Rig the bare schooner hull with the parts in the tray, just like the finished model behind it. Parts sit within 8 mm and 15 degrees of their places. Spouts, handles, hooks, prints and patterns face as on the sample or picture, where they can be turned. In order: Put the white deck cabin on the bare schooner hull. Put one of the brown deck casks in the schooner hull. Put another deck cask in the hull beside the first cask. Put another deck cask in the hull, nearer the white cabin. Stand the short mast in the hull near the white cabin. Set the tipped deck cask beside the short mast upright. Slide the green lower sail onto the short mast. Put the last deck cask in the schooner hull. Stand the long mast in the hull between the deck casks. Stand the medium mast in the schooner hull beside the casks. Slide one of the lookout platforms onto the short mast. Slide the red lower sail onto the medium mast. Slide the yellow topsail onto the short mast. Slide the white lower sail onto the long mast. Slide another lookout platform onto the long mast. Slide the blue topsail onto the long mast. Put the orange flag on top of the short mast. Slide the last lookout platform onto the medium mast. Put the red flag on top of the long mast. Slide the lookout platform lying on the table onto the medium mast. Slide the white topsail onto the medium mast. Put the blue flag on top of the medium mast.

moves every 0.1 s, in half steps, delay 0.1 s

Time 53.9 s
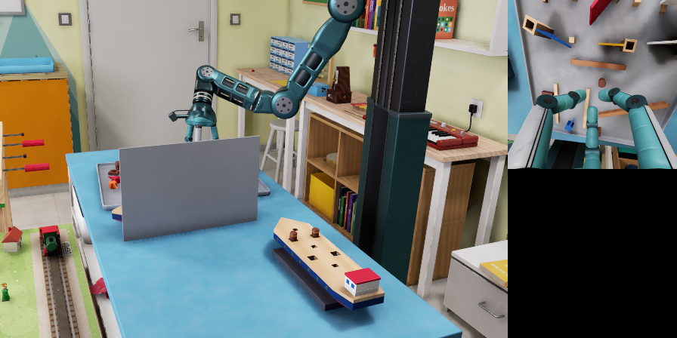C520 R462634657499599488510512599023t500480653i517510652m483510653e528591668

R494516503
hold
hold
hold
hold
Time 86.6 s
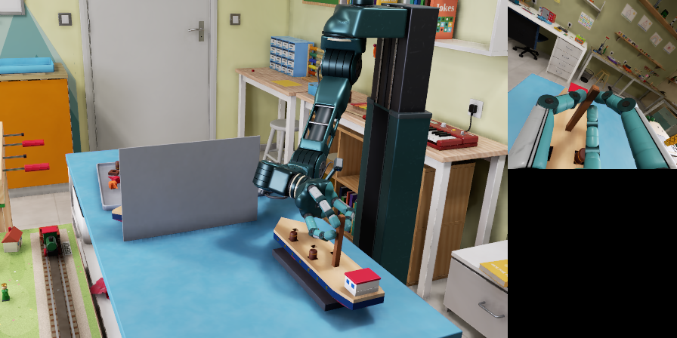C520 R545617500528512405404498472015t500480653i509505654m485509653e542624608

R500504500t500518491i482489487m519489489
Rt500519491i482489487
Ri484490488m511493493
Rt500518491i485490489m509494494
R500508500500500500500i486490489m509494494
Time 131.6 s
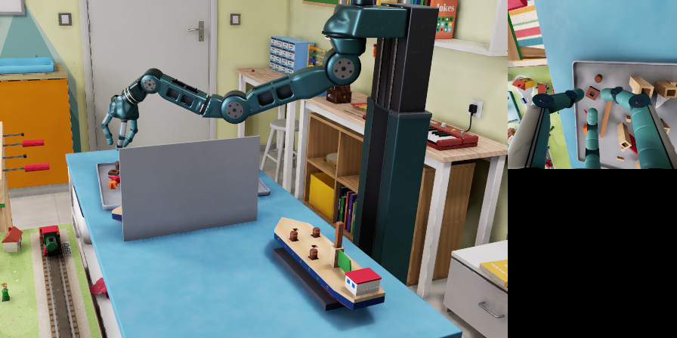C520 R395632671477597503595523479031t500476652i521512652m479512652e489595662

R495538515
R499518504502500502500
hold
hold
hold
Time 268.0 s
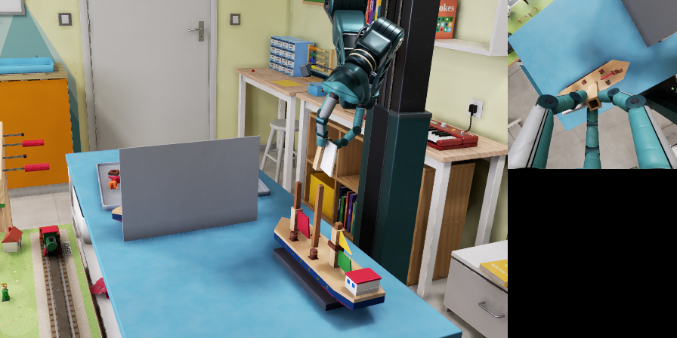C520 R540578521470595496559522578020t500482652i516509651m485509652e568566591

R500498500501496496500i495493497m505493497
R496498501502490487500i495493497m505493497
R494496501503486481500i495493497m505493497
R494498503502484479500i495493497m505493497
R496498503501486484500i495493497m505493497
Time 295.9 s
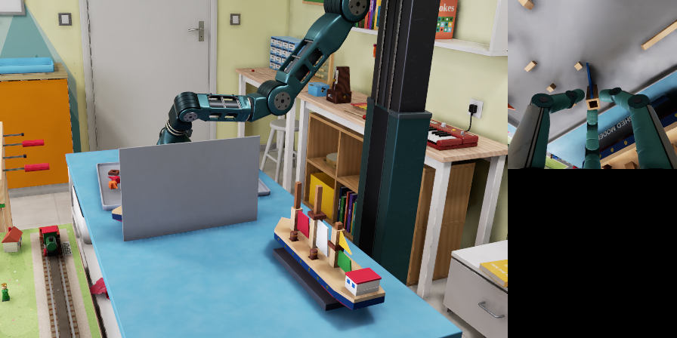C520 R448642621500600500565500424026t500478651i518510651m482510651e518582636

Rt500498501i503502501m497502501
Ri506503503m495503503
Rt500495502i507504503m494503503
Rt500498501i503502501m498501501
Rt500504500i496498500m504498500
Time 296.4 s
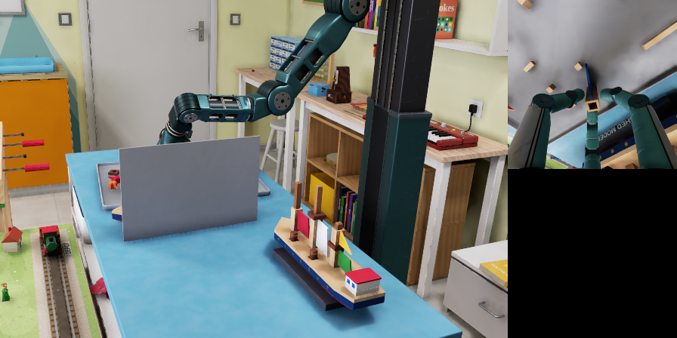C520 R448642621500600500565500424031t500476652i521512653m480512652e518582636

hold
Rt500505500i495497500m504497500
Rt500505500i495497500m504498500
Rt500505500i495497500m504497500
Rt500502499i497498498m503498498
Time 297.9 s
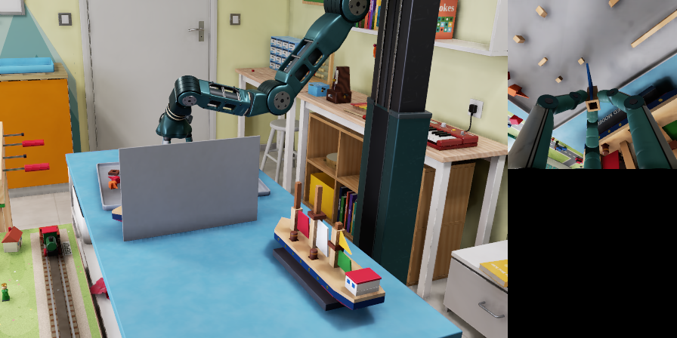C520 R448628621500600499564499423019t500482652i515509652m485509652e518581636

R473408416455536520500
R463414407449538523500
R459414406449538523500
R461414407451536519500
R466410404450534515500
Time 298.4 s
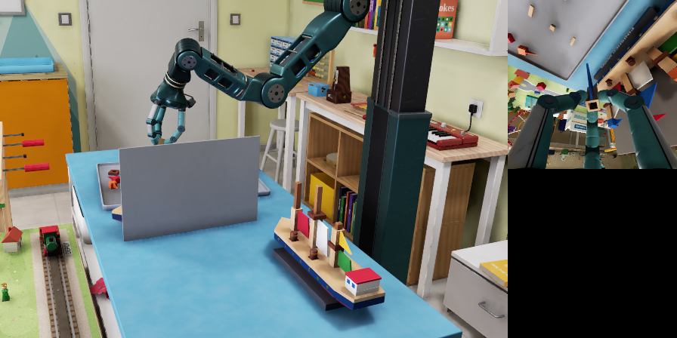C520 R440603600478592467542478412019t500482652i515509652m485509652e513575631

R474410403451532511500
R482414402452532505500
R491418396451534499500
R502428390452536490500
R516442383454536482500
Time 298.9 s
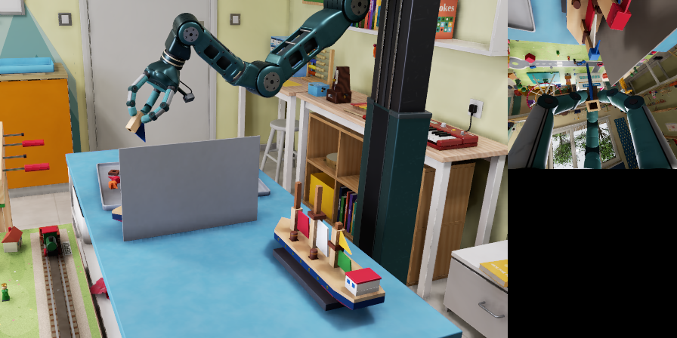C520 R433580574457569442518444419019t500482652i515509652m485509652e508565623

R531460377458540471500
R545484378466546459500
R561504385473552450500
R573516397480554447500
R588522413490556445500
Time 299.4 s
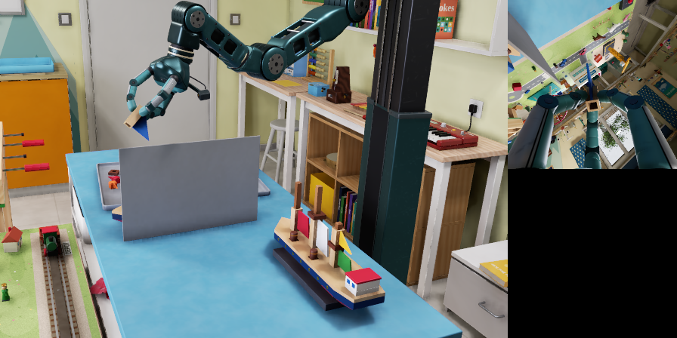C520 R442572543451562439471422444019t500482652i515509652m485509652e509551608

R602522425496556446500
R615518437501556447500
R623514447504556453500
R626508455504552457500
R629504460503550461500
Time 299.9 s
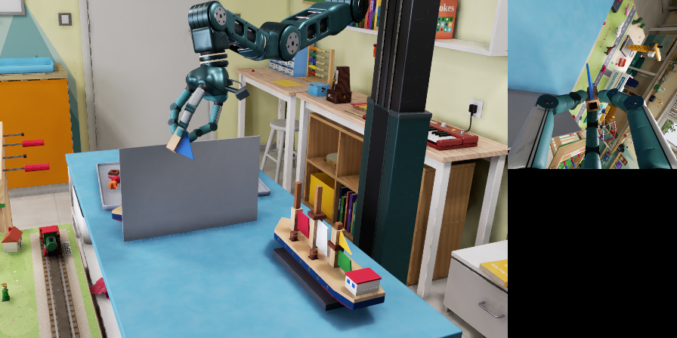C520 R469578524458581460419446476019t500482652i515509652m485509652e517537594

R628500469502546465500
R634498476502542465500
R634498486504536467500i488492493m511492494
R635500496510532466500
R631502505514530465500
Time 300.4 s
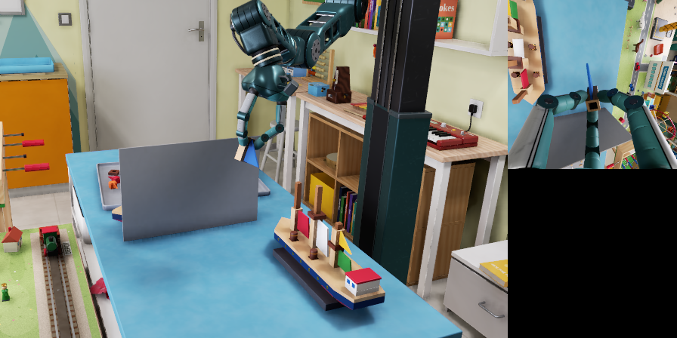C520 R507578516476594477403478513019t500482652i515509652m485509652e533543587

R626504512518528466500
R611510517521524472500
R590516514518520476500i488492493m511492494
R561520511513516483500i488492493m511492494
R530518507508510490500t500511495i488492493m511492494
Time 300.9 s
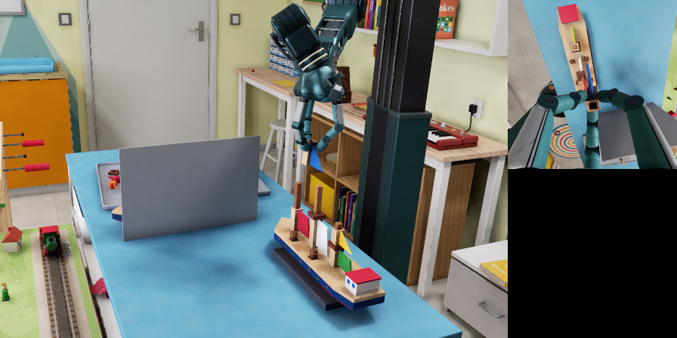C520 R534580519496600494405498531019t500482652i515509652m485509652e541547585

R509512504i488492493m511492494
R500508502502500498500i488492493m511492494
Ri488492493m511492494
Ri488492493m511492494
Ri488492493m511492494
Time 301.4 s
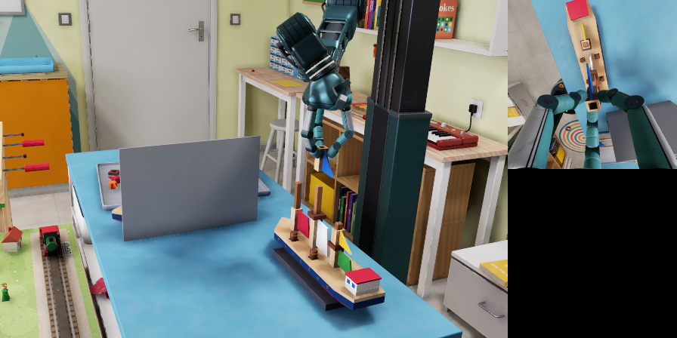C520 R538583520500600499406501535018t500482652i515509652m485509652e542549586

R500506500500502500500i488492493m511492494
R498522500500502498500i488491493m511492494
R498534500499502496500i488491493m511492494
R498538500i488491493m511492494
R500530498i488491493m511492494
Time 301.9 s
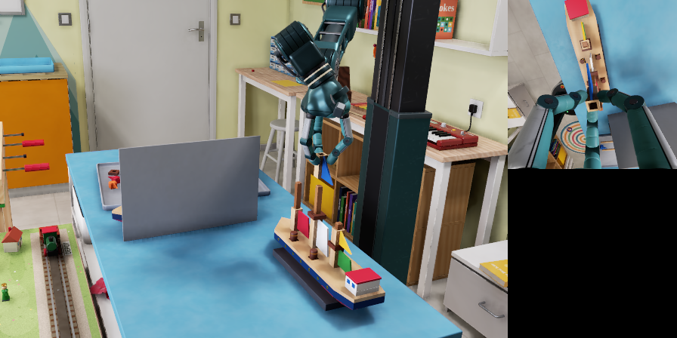C520 R538588520502600499407502536018t500482652i515509652m485509652e542551586

R500522500i488491493m511492494
R500514500i489491493m511492494
R500512500i489491493m511492494
R500508500i489491493m511492494
Ri489491494m511492495
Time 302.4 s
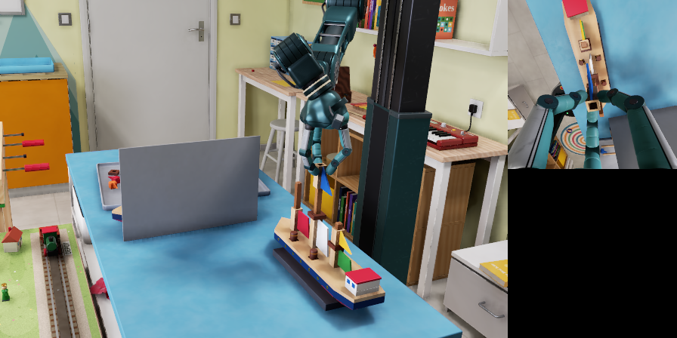C520 R538593520502600498407502536018t500482652i515509652m485509652e542553587

Ri489491494m510491495
Ri489491494m511491494
Ri488491493m511491494
R500514500i488491493m511491494
R500538500i489491494m510491494
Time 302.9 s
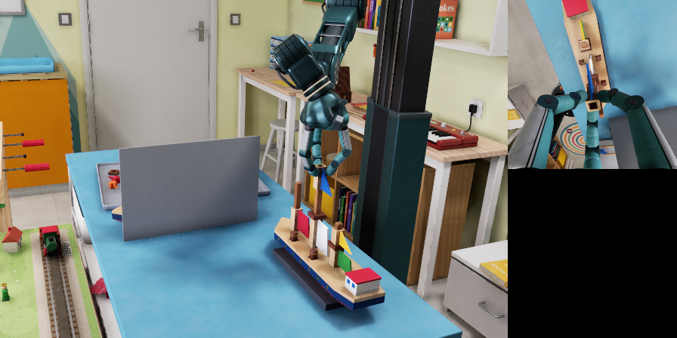C520 R538594520502600498407502536019t500482652i515509652m485509652e542553588

R500556502502500500500i489491494m510491494
R500562502i489491494m510491494
R500552500i489491493m510491494
R500534500i489491493m510491494
R500516500i489491493m510491494
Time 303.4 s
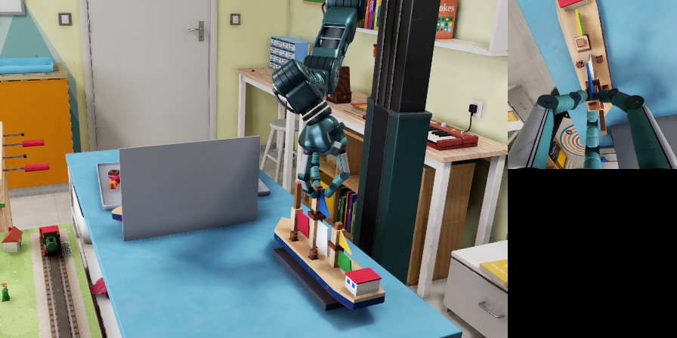C520 R538607520502600499407502536018t500482652i515509652m485509652e543556589

Ri489491494m510491494
Ri489491494m510491494
Ri489491494m510491494
Ri489491494m510491494
Rt500506498i494495497m505495497
Rt500499500i499500500m501500500
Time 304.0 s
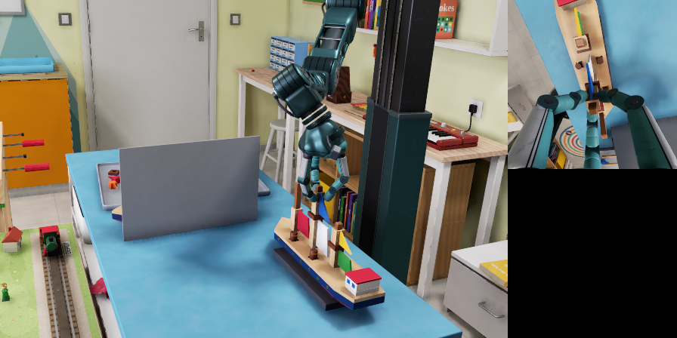C520 R538608520502600499407502536019t500482652i515509652m485509652e543556589

Ri501500500m499500500
Rt500499500i501501500m499501500
Rt500499500i502501500m498501500
Rt500498500i502501500m498501500
Rt500496500i503502500m497502500
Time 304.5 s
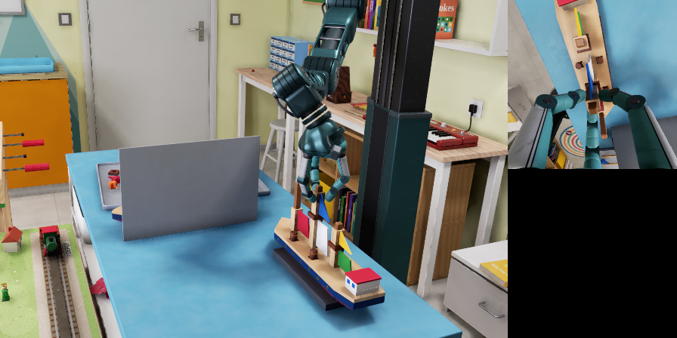C520 R538608520502600499407502536024t500479653i517510653m483510652e543556589

Rt500497500i503502500m497502500
hold
hold
R498492500
R498478500
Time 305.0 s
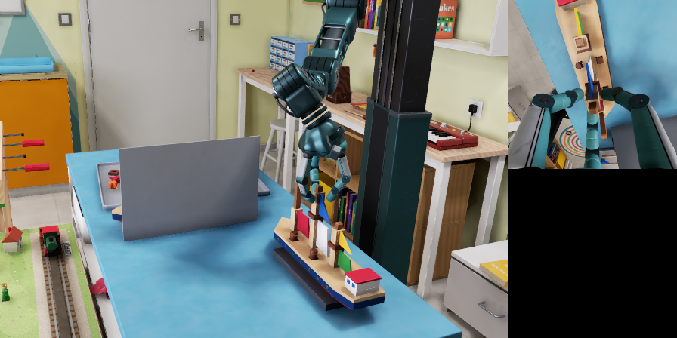C520 R538608520502600499407502536031t500476653i521512653m480512652e543556589

R496456503500502500500
R491434508500506500500m499500500
R471428519498512502500
R446440536496522503500
R424456552496528503500
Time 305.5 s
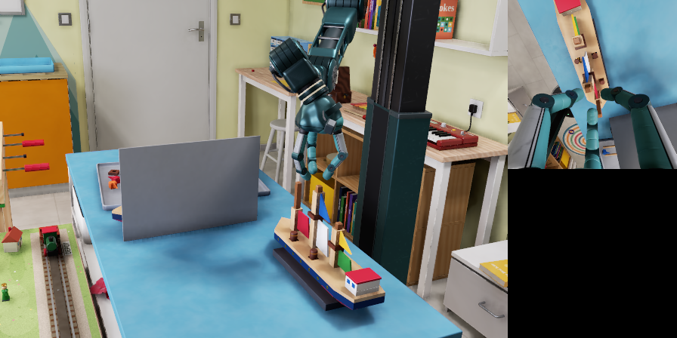C520 R534594523501600498409502541031t500476653i521512653m479512652e541556589

R411462561496532503500
R408464563494534503500
R410468563494534503500
R408472563494534503500
R407472559494534503500
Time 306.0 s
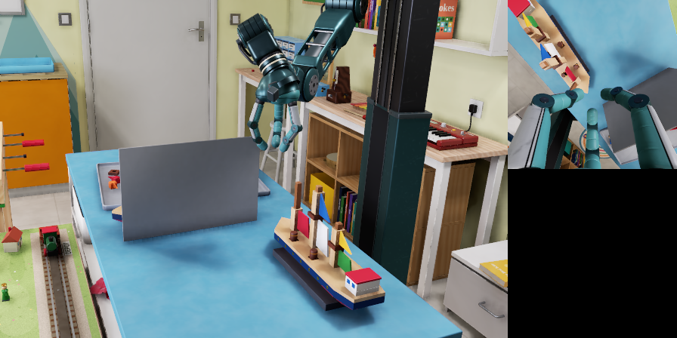C520 R512585538497600493425503566032t500476653i521512653m479512652e531563599

R405474562494534503500
R406476564494534503500
R408482565496532503500
R411486569496530503500
R411490571499530504500
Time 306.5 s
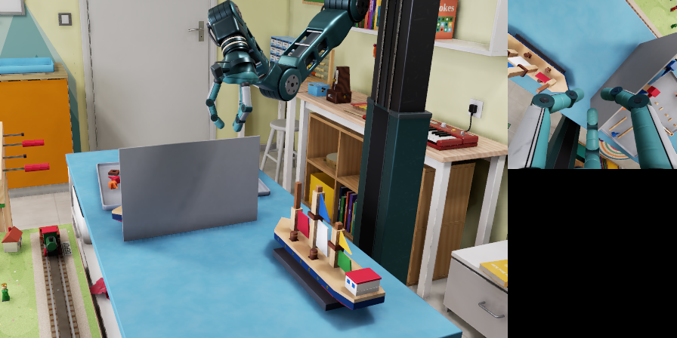C520 R488579554492599489447505585032t500476653i521512653m479512652e519565610

R412494573499528504500
R412496573498528502500
R410500573496528503500
R409502571496530503500
R412504573497528505500
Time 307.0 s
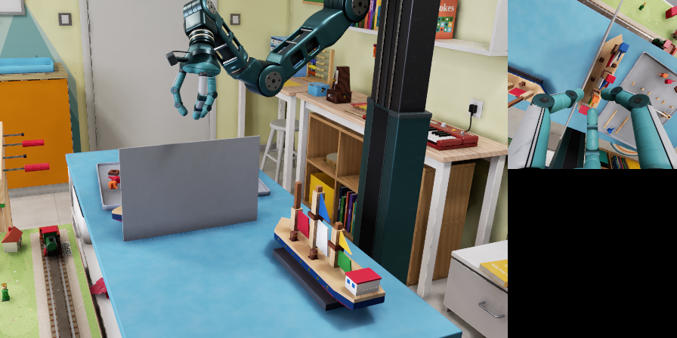C520 R464578573488599490470506595032t500476653i521512653m479512652e509565622

R414508573497528505500
R414510573496528503500
R414512574496528503500
R414514574495528505500
R414520576495528505500
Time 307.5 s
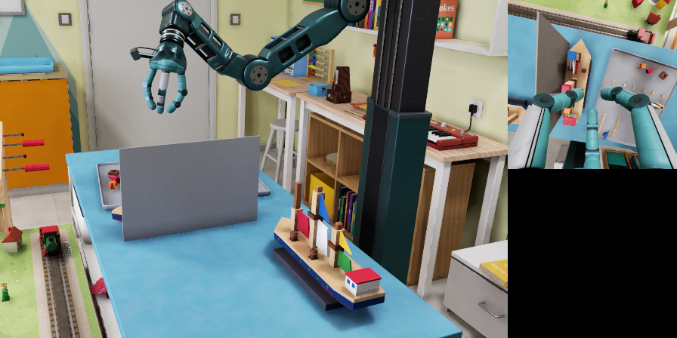C520 R442580592483598490495509599032t500476653i521512653m479512652e502563634

R416520576496528503500
R416520576496528503500
R419520578497528505500
R420522577497528505500
R419524580497528505500
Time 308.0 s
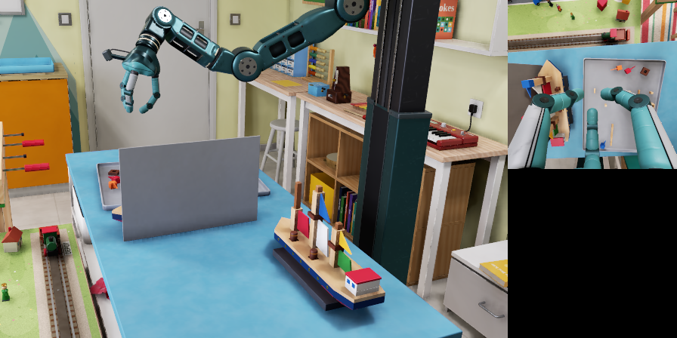C520 R420585612478597491520513597032t500476653i521512653m479512652e496560645

R422526577494526503500
R428528574496524503500
R440528562497522505500
R457528544499516504500
R476522525498510502500
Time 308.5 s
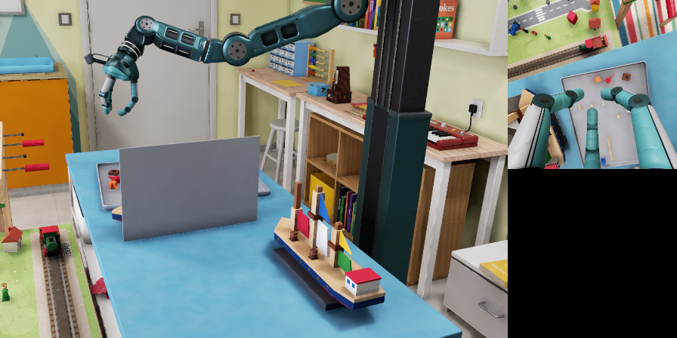C520 R402593631474596493540517590032t500476653i521512653m479512652e490550654

R490512510
hold
hold
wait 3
R499500496
hold
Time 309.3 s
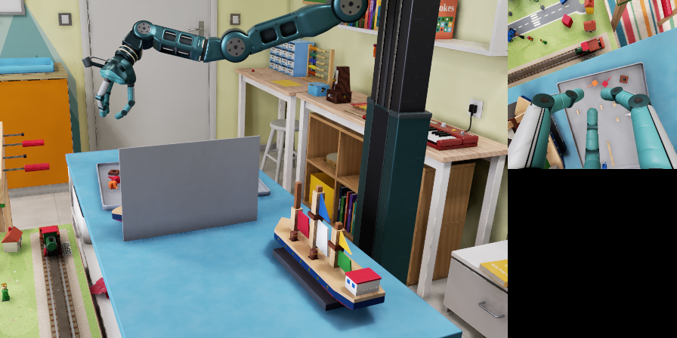C520 R400595633473596494542518589032t500476653i521512653m479512652e488548656

hold
hold
hold
R500506500e500506500
R500516500e500516500
R500528500e500530500
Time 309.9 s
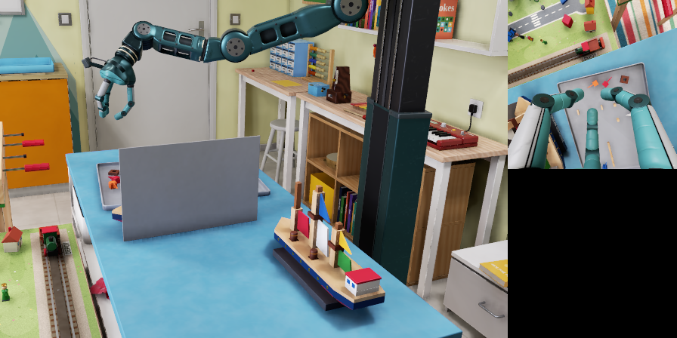C520 R400596632473596494542518589032t500476653i521512653m479512652e488549656

R500540500e500540500
R500550500e500544500
R500554500e500544500
R500548500e500542500
R500544500e500542500
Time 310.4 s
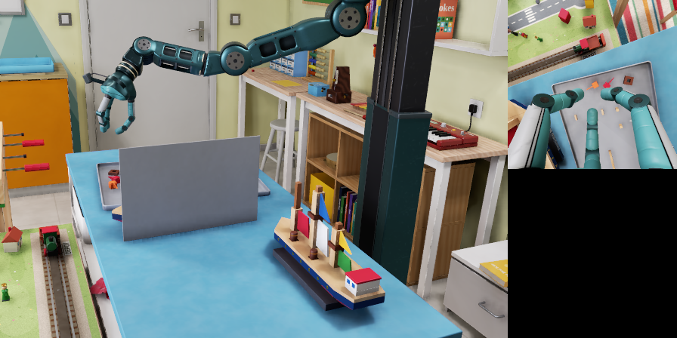C520 R400607632474596494542518589032t500476653i521512653m479512652e488557656

R500540500e500542500
R500540500e500542500
R500542500e500542500
R500544500e500542500
R500540500e500542500
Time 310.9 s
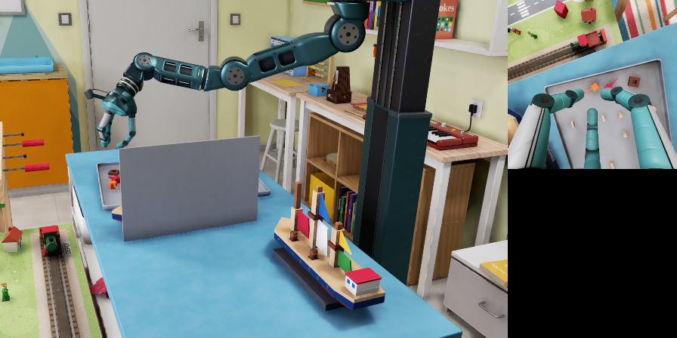C520 R400619632474596494542518589032t500476653i521512653m479512652e488568656

R500540500e500542500
R500540500e500542500
R500540500e500542500
R500540500e500542500
R500540500e500542500
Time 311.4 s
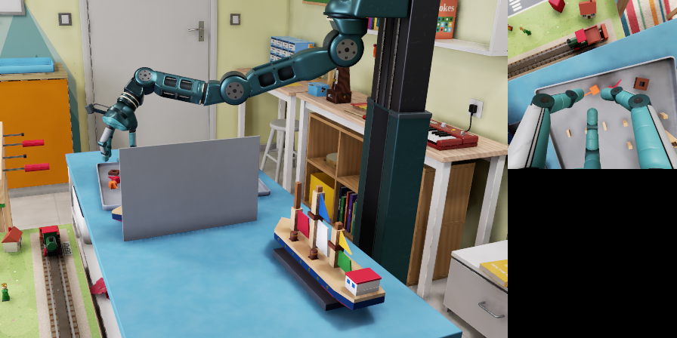C520 R400630632473596494542518589032t500476653i521512653m479512652e488581656

R500542500e500542500
R500542500e500544500
R500536500e500544500
R500522500e500534500
R500510500
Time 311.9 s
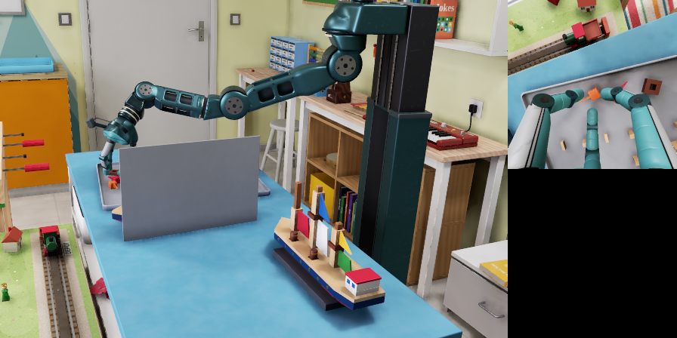C520 R400639632473596494542518589032t500476653i521512653m479512652e488590656

hold
hold
R502516500500498500500
R502532500
R502540500500498500500
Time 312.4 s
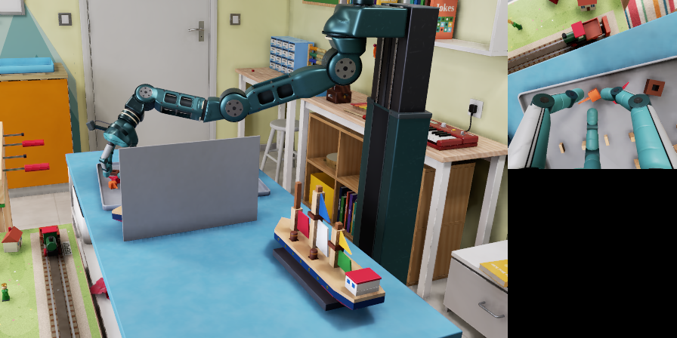C520 R400641632473596493542518589032t500476653i521512653m479512652e488592656

R500536500
R500528500
R500518500
R500508500
hold
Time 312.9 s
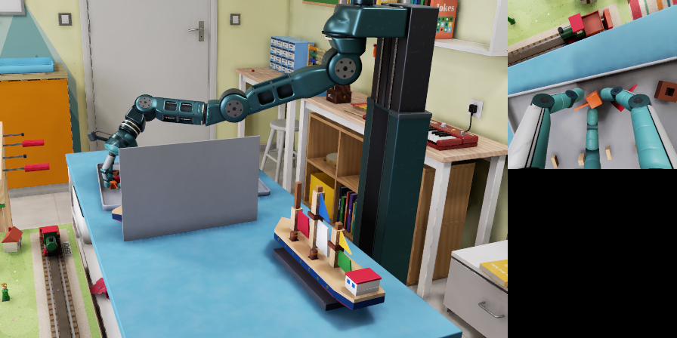C520 R400649632473596493541518589031t500476653i521512653m479512652e488593656

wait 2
Rt500503500i497499500m501499501
Rt500505500i495497500m503498501
Rt500505500m504498500
Rt500505500i495497500m504498500
R500502500t500501500i499499500m501500500
Rt500504498i494497497m505497498
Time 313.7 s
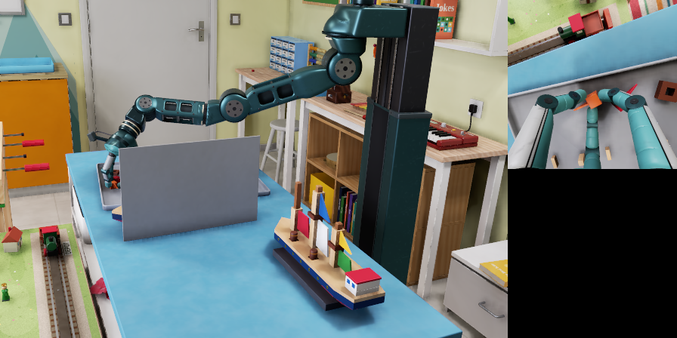C520 R400649632473596493541518589022t500481653i517510653m482510653e488593656

Rt500508496i489494494m511494495
R500502500t500511495i486492492m514492493
Ri489493494m514492493
Rt500511495i495497498m514492493
Ri501501501m513491492
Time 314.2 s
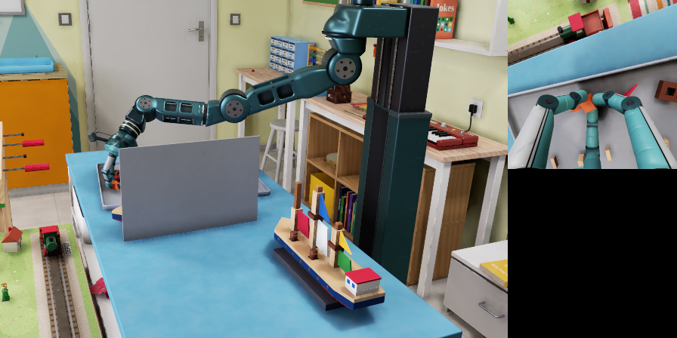C520 R400649632473596493541518589012t500482652i506504648m484509652e488593656

Rm513491493
Rm512491493
R500498500m512490493
R500490500i494497497m511490493e500492500
R500474500m511490493e500474500
